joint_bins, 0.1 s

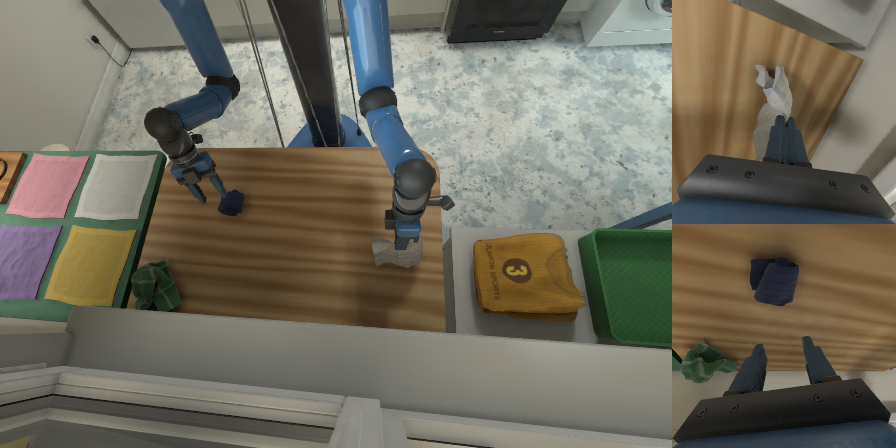R joints 1 3 126 9 -105 -17, 498 -191 288, 40 14 -91, -34 94 0, 51. L joints 15 24 96 7 -102 -98, 615 334 285, 34 -4 -94, 94 9 34, 3. Torso joints 638. Base. Camera 812 276 1028, -31 -14 -94, -8 99 -12

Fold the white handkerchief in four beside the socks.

128 128 128 128 128 128 138 131 124 132 130 132 123 11 128 128 128 128
